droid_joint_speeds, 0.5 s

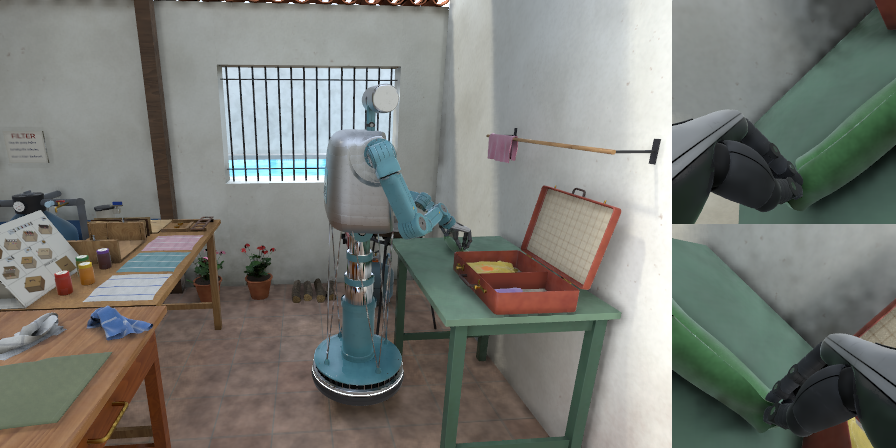R joints 24 14 -54 94 -14 -68 60, 480 -61 73, 18 0 -98, 98 -1 18, 0, tips 15 37 125, 22 51 126, 4 50 125. L joints 29 32 -60 101 -5 -63 67, 481 144 73, 17 0 -98, -98 0 -17, 0, tips 14 -39 125, 20 -45 124, 4 -51 125. Torso joints 400. Base. Camera -273 -1755 682, 9 96 -27, 100 -9 0

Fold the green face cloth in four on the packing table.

[-0.22, 0.05, -0.06, 0.12, -0.20, 0.01, 0.11, 1.00, 0.000, 0.000, 0.000, 0.000, 0.000, 0.000, 0.000, 0.000, 0.000, -0.23, 0.05, -0.03, 0.12, -0.23, 0.00, 0.13, 1.00, 0.000, 0.000, 0.000, 0.000, 0.000, 0.000, 0.000, 0.000, 0.000, 0.000, 0.000, 0.000, 0.000]
